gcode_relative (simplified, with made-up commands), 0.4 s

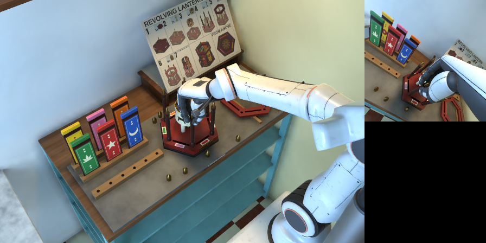R 531 7 207, 3 -2 -100, 100 0 3, 6, tips 21 52 176, 34 77 177, 8 81 178, -14 57 84, -29 54 77. Base. Camera -92 539 1129, 52 -41 -75, -64 -77 -2

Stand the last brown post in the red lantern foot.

G91 G1 X0.4 Y0.3 Z-9.8 A0.0 B0.0 C0.0 S0.0
